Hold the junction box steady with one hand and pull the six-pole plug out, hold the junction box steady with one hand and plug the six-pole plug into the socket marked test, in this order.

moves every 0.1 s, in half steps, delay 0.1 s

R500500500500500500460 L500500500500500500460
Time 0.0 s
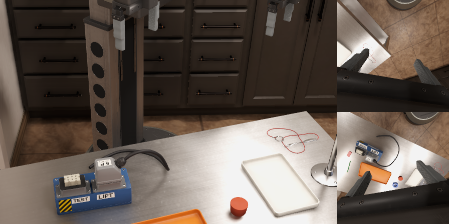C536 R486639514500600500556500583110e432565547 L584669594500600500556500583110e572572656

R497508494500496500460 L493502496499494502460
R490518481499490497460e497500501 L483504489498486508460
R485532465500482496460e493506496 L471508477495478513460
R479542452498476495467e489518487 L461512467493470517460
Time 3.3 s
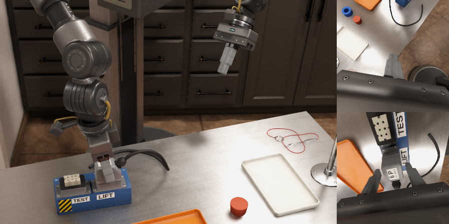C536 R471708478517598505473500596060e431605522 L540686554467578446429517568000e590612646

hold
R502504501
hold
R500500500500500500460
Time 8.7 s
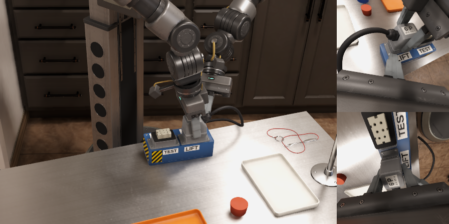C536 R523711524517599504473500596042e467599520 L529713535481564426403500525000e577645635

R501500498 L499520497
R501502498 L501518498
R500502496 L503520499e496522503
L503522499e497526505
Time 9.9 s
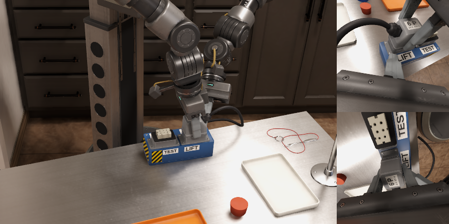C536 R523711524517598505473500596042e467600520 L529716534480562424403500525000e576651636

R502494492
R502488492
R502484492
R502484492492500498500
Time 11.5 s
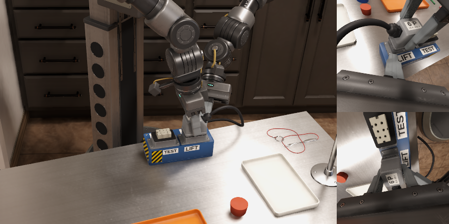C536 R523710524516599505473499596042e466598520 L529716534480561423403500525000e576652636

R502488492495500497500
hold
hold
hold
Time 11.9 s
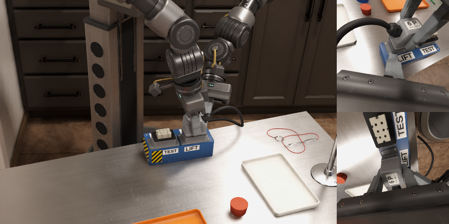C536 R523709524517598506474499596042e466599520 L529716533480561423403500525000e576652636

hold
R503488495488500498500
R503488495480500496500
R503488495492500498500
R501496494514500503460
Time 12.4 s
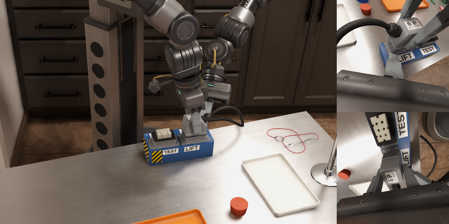C536 R523708524519598497474508596044e466597521 L529716534480561423403500525000e576652636

R502506492526500507460 L504540500
R502506492524500506460
R501506494506500501490
R501506494488500498490
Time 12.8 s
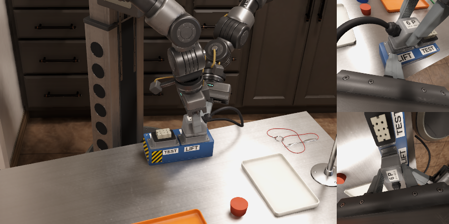C536 R523707524515598511474494596041e465598521 L529716534480561423403500525000e576652636

R501506494478500495490
R501504494478500495500
R502504492496500500500
R502506492511500504500
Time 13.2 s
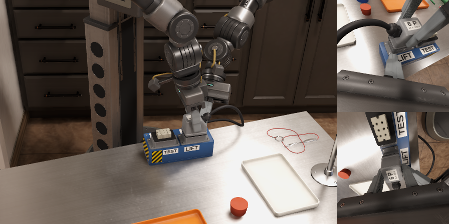C536 R523707524519598498474507596041e465597521 L529716534480561423403500525000e576652636

R502506492522500505500
R504504493522500505500
R503502495508500502500
R503500495489500499500
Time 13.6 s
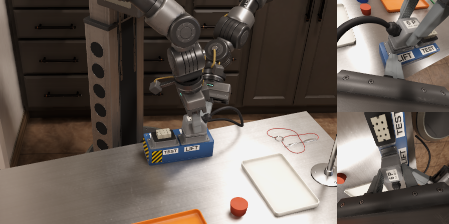C536 R523707524515598510474494596041e465598521 L528716534480561423403500525000e576652636

R503500495488500498500
hold
hold
hold
R503504495
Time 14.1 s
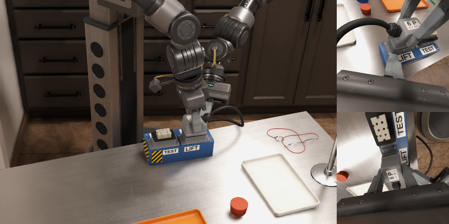C536 R523707524516599505474500596041e465597521 L529716534480561423403500525000e576652636

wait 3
R501504494500500500510
R501504494500500500509
hold
hold
R502506496
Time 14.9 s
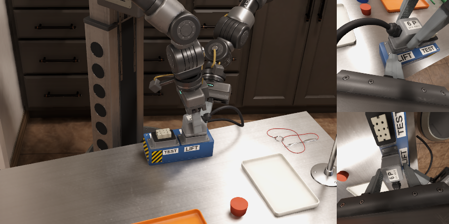C536 R523707524517599504474500596050e465597521 L529716534480561423403500525000e576652636

R508514498501500503500
R517524498500500504500
R518526496
R515522497500500504500
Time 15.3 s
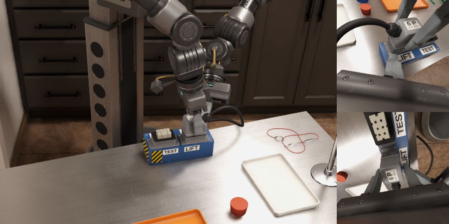C536 R524709525515599504474500596050e468598521 L528716534480561423403500525000e576652636

R508514498
R505510496
R503506495
R503504495500500500460
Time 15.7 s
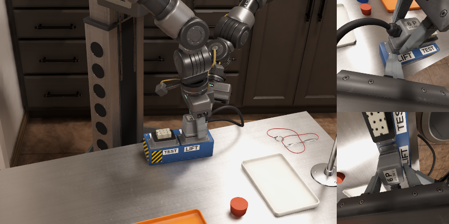C536 R526711525513599504474500596050e472599521 L529716534480561423403500525000e576652636

R503504495500500500460
R503504495500500500460
R501504494501500498490
R501504494501500498490
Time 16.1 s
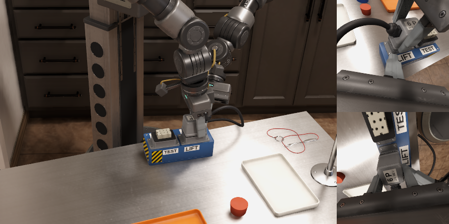C536 R526711525513599503474500596042e473599521 L529716534480561423403500525000e576652636

R503500495501500498490
R503494495503500495500
R503488495502500492500
R503484495503500490500
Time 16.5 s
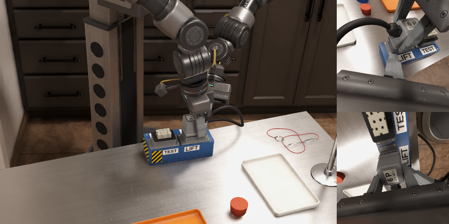C536 R526711525515599504474500596042e471599521 L529716533480561423403500525000e576652636

R503482495
hold
hold
R503488495
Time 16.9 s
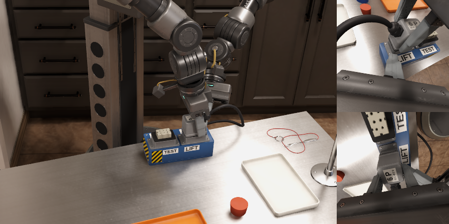C536 R526710525519598506473500596043e467599520 L529716533480561423403500525000e576652636

hold
R503492495
R502500496
R502506496499500497510
R502508496501500498508
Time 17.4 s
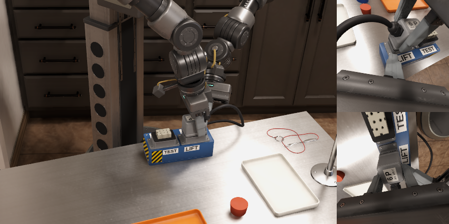C536 R526710525519598505473500596042e468599520 L529716533480561423403500525000e576652636

hold
hold
R497506494
R484506491501500498500
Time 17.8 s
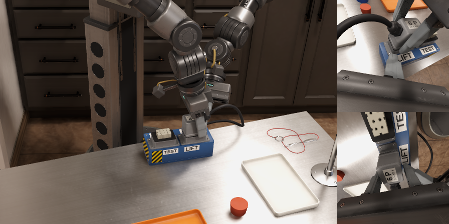C536 R526711525519598505473500596050e467600520 L529716534480561423403500525000e576652636

R477506488
R479508488500500496500
R487506491
R494506494
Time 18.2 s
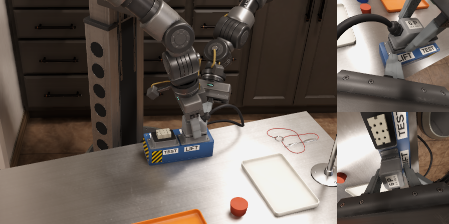C536 R522711524521598505473501596050e462601519 L529716534480561423403500525000e576652636

hold
hold
R503504495502500501460
R503504495502500501460
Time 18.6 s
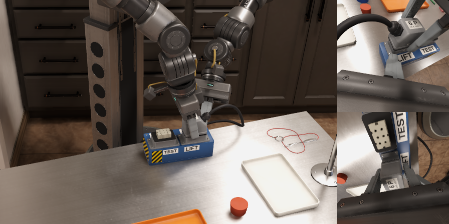C536 R521711524522597505473501596050e461601519 L529716534480561423403500525000e576652636

R503504495500500500460
R502504496500500500460
R502504496502500501490
R502504496502500501490
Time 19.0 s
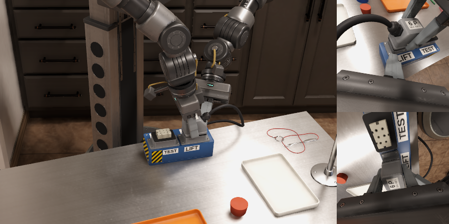C536 R521711524522597505474501596042e461601519 L529716534480561423403500525000e576652636

R502502496502500501490
R502496496500500504500
R502490496498500508500
R502482496497500510500
R502480496498500508500
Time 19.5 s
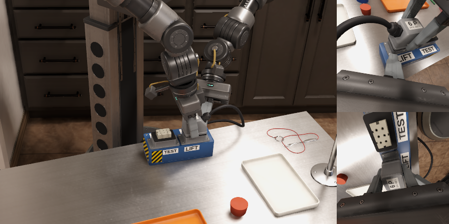C536 R521711524519598505474501596042e463600520 L529716533480561423403500525000e576652636

hold
R501484494
hold
hold
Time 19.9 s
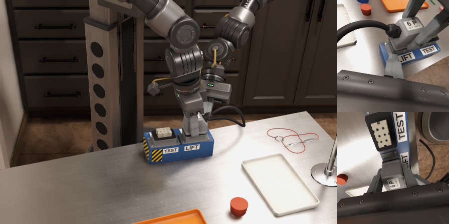C536 R521710524515599504474500596043e466598521 L529716533480561423403499525000e576652636

hold
hold
hold
hold
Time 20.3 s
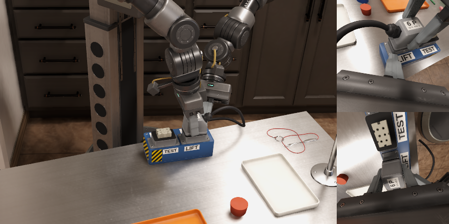C536 R521710524515599504474500596042e466598521 L529716533480561423403500525000e576652636

R503490495
R502498496
R504506497500500500510
R504508497500500500508
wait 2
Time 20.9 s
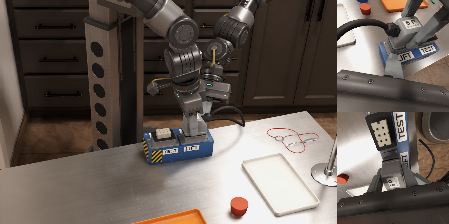C536 R522710524516599503473501596049e466598521 L528716534480561423403500525000e576652636

hold
R506510497500500504500
R514512499501500507500
R519512499501502507500
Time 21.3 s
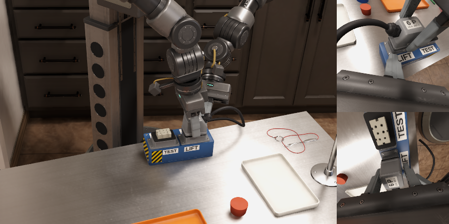C536 R522710524514599503473501596050e468598521 L528716534480561423403500525000e576652636

R517510498499502506500
hold
R505506496
hold
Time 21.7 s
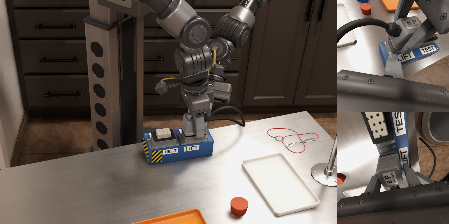C536 R525711525510599502474501597050e474598522 L529716534480561423403500525000e576652636

R503504495502500501460
R503504495502500501460
R503504495500498500460
R500504496500498500460
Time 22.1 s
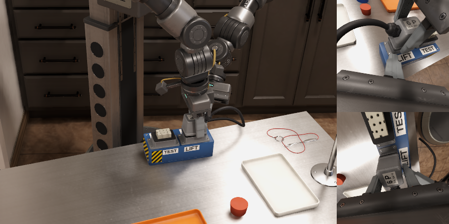C536 R525711525510599502474500597043e474598522 L529716534480561423403500525000e576652636

R501504498500500500490
R501504498502500501490
R501500498503498499490
R501494498503498495500
R501486498503500490500
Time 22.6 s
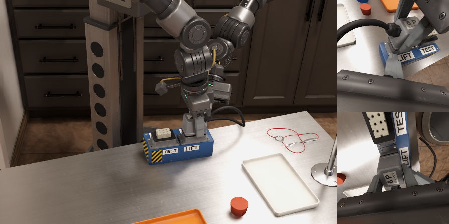C536 R525711525511599503474500597042e474598522 L529716533480561423403500525000e576652636

R501480498504500489500
R501478498503500490500
L504540505
R503484495501500498500
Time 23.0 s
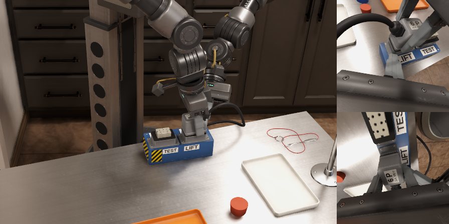C536 R525710525518598505474500597043e468599521 L529716533480561423403499525000e576652636

R503488495
hold
hold
R502488496
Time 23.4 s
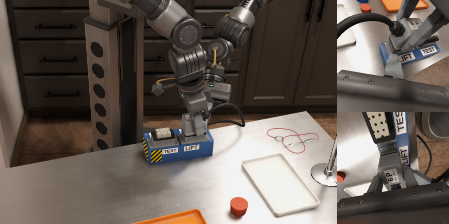C536 R525710525518598505474500597042e467599521 L529716533480561423403499525000e576652636

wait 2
R502496496
R502506496500500500510
R501508498500500500508
R501508498
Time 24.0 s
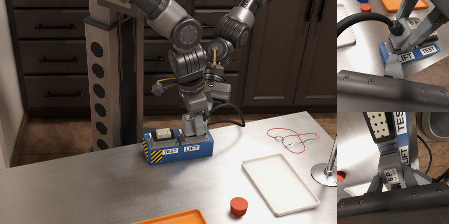C536 R525710525518598504474500597042e468599521 L529716533480561423403500525000e576652636

hold
hold
hold
hold
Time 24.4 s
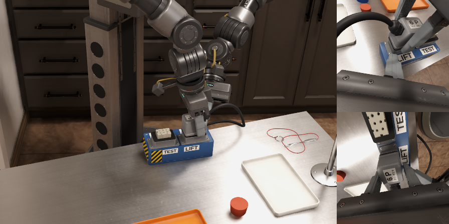C536 R525710525518598504474501596050e468599521 L529716534480561423403500525000e576652636

R492506493501500498500
R486506492503500495500
R484506491
R487506491502500496500
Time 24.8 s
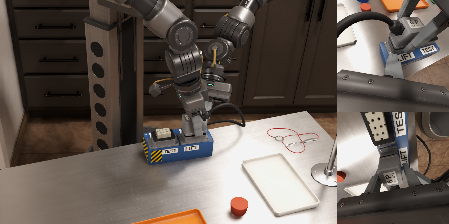C536 R523710525520598505474500596050e465599520 L529716534480561423403500525000e576652636

hold
hold
hold
R501506494502500501460
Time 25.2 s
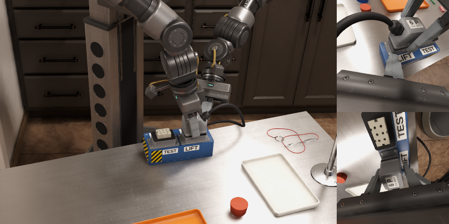C536 R522710525521598505474501596050e462600519 L529716534480561423403500525000e576652636

R501506494502500501460
R501504494500500500460
R501504498500500500490
R501502498502500501490
